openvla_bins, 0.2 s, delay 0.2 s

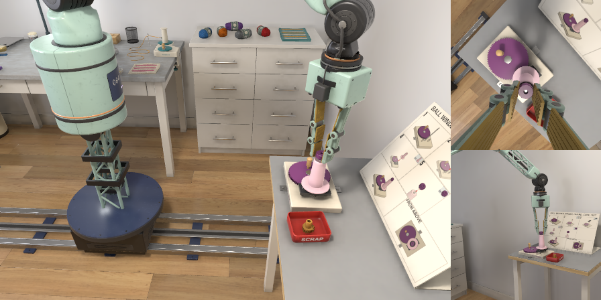R 262 2 865, 0 82 58, 58 47 -67, 28. Camera 1457, 0 -82 -58

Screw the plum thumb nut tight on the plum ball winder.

128 128 128 128 179 164 1
